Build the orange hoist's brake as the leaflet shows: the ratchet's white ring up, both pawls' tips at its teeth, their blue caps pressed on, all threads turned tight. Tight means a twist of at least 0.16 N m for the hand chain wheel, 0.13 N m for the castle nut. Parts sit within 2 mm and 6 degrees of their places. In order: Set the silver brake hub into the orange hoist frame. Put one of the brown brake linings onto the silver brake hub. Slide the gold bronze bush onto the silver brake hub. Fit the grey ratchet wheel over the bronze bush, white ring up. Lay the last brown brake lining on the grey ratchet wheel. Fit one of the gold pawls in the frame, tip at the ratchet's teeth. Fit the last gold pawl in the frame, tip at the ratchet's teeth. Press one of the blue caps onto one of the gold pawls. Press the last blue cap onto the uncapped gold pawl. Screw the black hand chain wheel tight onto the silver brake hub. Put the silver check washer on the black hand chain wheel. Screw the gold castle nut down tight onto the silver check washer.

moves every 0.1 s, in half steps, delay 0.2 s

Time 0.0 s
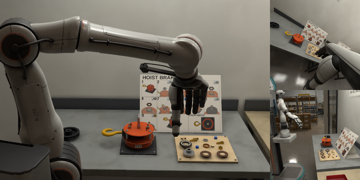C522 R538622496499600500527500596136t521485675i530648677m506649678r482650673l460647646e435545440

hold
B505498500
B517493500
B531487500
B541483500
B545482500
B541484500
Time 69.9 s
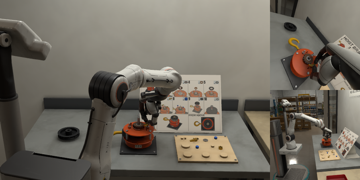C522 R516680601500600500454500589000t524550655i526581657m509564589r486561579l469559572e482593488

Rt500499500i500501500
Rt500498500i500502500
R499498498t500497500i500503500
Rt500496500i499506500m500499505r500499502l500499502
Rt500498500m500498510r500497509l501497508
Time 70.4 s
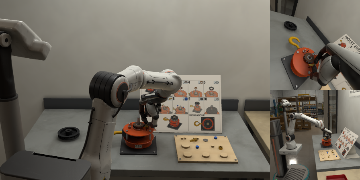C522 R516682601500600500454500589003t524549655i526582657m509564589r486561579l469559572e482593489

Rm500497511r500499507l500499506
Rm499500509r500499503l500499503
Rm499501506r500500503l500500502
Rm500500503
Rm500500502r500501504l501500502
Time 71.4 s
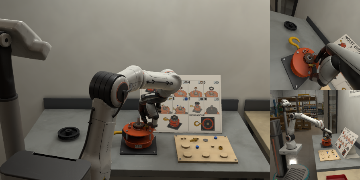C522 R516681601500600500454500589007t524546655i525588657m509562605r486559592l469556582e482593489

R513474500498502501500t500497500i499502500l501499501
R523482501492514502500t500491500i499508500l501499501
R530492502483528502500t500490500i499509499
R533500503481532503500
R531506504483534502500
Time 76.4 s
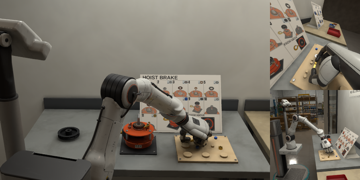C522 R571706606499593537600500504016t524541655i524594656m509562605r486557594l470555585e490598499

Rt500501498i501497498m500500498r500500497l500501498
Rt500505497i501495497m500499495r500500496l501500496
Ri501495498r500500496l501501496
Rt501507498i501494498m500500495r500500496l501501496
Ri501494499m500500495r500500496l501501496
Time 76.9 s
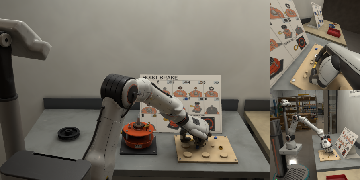C522 R571705606499593537600500504015t524540654i525592655m509561601r486557591l470556582e490598499

Rm500500496r500500496
Rt501508498i501494499m500500496r499501496l500501497
Rm500500496r499501496l500501497
Rt501508497i501493498m500500496r500501496l500501497
R499494498m500501497r500501497l500501497
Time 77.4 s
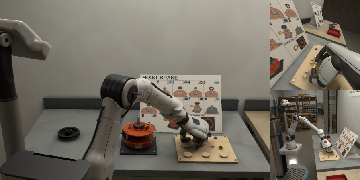C522 R571705605499593537600500504014t524541655i525591656m509561594r486558584l470557576e490598499

R499490498
R500488500m500502498r499502498l500501499
R500488500
R499488498
R498486496
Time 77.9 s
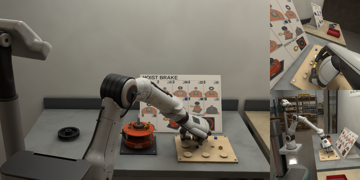C522 R571704606499593537600500504015t525541655i525591656m509563590r486560580l469559573e489598499

R499486498497496499500
R500488500491490500500
R500488500485482501500
R501488502480474501500
R500488500479468502500
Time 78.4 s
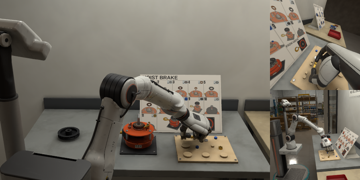C522 R571701606497595532600500509015t525541655i525591656m509564589r486560580l469559572e489598498

R497488499479466502500
R497488499480466501500
R496488497483466502500
R495490496485466501500
R495492496487464500500
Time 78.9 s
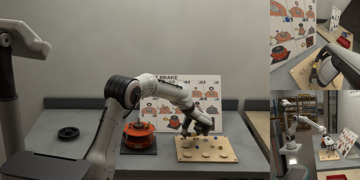C522 R571699605488599511592507538015t525541655i525591656m509564589r486560580l469559572e492600500

R495494496488464499500
R495494494491464500500
R492494493493462499500
R492496493495462498500
R492496493496462497500
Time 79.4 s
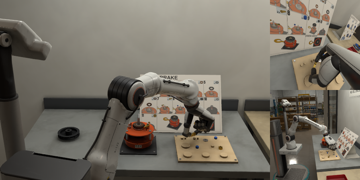C522 R569697603488599495574513566015t525541655i525591656m509564589r486560580l469559572e495601501

R493498490496462497500
R493498490497462495500
R491498491499464494500
R490496489503464492500
R490496489503464492500
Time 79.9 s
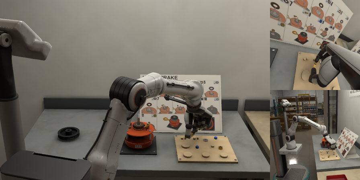C522 R567697601496599487546514588015t525541655i525591656m509564589r486560580l469559572e496601501

R490496489504464491500
R490500489505464488500
R489498488507464487500
R489498488507466487500
R491498487508468485500
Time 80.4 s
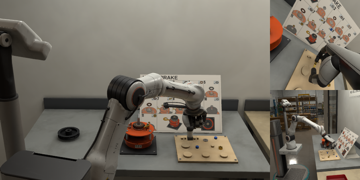C522 R565697599510599491514507599015t525541655i525591656m509564589r486560580l469559572e495599497

R488500486509468482500
R488500486509470482500
R488502486508470480500
R491504487508470477500
R491506487510472477500
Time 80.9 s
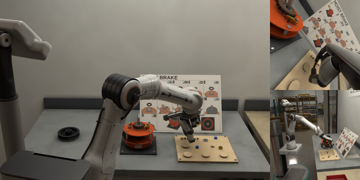C522 R564697597527596504484500599015t525541655i525591656m509564589r486560580l469559572e492596491

R491506487510474477500
R492508489509474475500
R493510490510476472500
R494512492508478473500
R497508495505488484500
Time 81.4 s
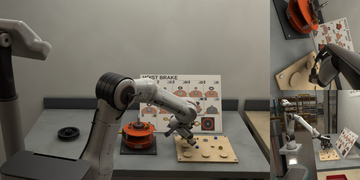C522 R562698595546586523458498591015t525541655i525591656m509564589r486560580l469559572e488593486

R499502498502496495500
hold
R499498498
hold
R499502498
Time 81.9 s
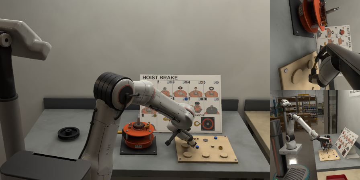C522 R562699595552580529451500587015t525541655i525591656m509564589r486560580l469559572e486593485

R499508498
R499512498
R499510498
hold
Rt501506498i500496499r500501499
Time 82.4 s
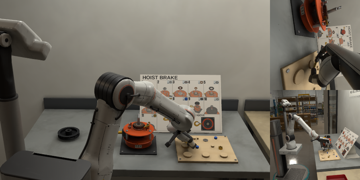C522 R562701595552580529451500587015t525541655i525591656m509564589r486560580l469559572e487593485

Rt500502499i500498499
Rt500499500i500501500r500499500
Rt500498500i500501500r500499500
Rt500498500i500502500
Rt500497500i500503500
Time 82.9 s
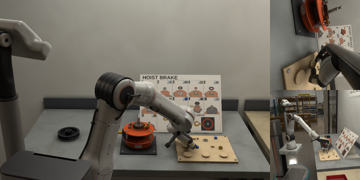C522 R562702594552580529451500587017t525540655i525592656m509564589r486560580l469559572e487593485

Rt500497500i500504500m500500501r500500501l500500501
Rt499498500m500499507r500497504l500500504
Ri499502500m500499508r500498508l500499505
Rm500500509l501497507
Rm500500508r500500504l501498504
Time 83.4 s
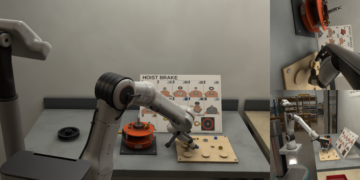C522 R562702594552580529451500587022t524536655i524596656m509563594r486557583l469559575e487593485

Rm500499507r500500503l500500502
Rr500500503l500500502
Rr500500503l500500502
Rr500500503l501500502
Rm500500501r500500503l501500502
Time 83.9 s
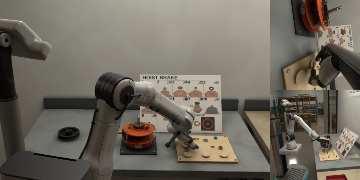C522 R562702594552580529451500587022t524536655i524597656m509562605r486557591l469557581e487593485

R499492498l501499501
R499484498l500499501
R499474498l500499501
R499470498499500503500t500503499i500497500
R502476499496506514500t501506499i501495500
R505484502492512524500
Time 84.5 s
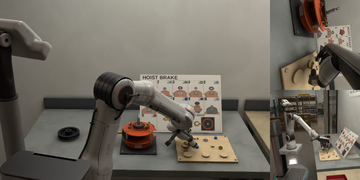C522 R562699594552580529451500587022t524536655i524597656m509562606r486557594l469556584e486592484

R505490504489516531500t500503500i500495500
R504492503489518531500i500497500
R502492504488520529500t500501500
R502492504487520527500t500498500
R502494504486522525500t500500499i501497499m500500499r500500499l501500499
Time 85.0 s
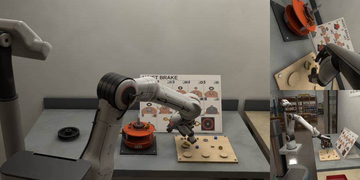C522 R562695594537591518462497592013t524542654i525590657m509562606r486557594l469556584e489594487

R499494503485524524500t500501500i500499500m499500500r500500499l501500500
R497494504485526519500t500503500i500498500
R499494503484528517500t500502501i500501501m500500501r500500501
R499496503485530515500i500501500
R499498503487530514500
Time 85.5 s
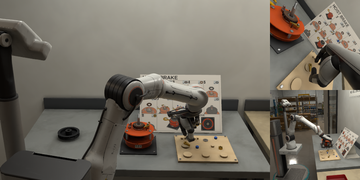C522 R561695595516599499483504598011t525543654i525589656m508561605r486557593l470556584e494597492

R496498502486530512500
R496496502487532509500
R496498502488534507500
R497498499488534504500
R497498499490534503500
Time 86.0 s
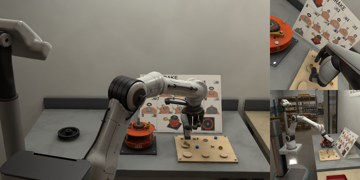C522 R560694595500598482511517598011t525544655i525590656m509561606r486557594l470556584e496600497

R497498499491534500500
R496498500493534499500
R495498498494534497500
R496498497495534496500
R495498498499534494500
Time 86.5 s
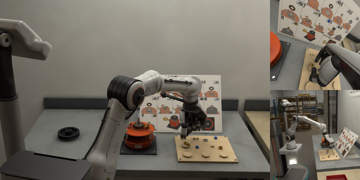C522 R559694594489596475542527587011t525544655i525590656m509561606r486557594l470556584e495600500

R494498497500534491500
R494498497500534491500
R494498497503534492500
R493498495506534490500
R493498495507534487500
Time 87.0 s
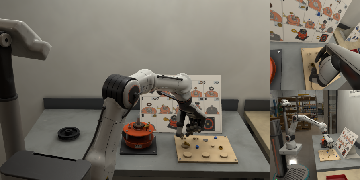C522 R558694594487597478570525567011t525544655i525590656m509561606r486557594l470556584e491599499

R493500495509532486500
R491498496511532487500
R490498494511530487500
R492498493513530486500
R493500495513528486500
